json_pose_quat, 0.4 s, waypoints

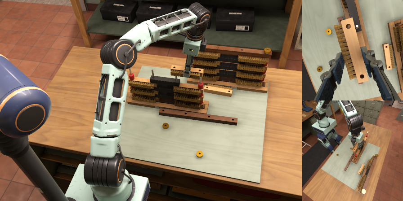R 591 -145 1120, 0 16 -99, 100 -1 -1, 39. Base. Camera -403 -382 2131, 60 26 -76, 27 -96 -11
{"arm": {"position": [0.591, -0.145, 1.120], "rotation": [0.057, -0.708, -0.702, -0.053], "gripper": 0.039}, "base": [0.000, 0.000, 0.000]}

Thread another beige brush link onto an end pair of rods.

{"arm": {"position": [0.609, -0.144, 1.111], "rotation": [0.057, -0.706, -0.704, -0.053], "gripper": 0.030}}
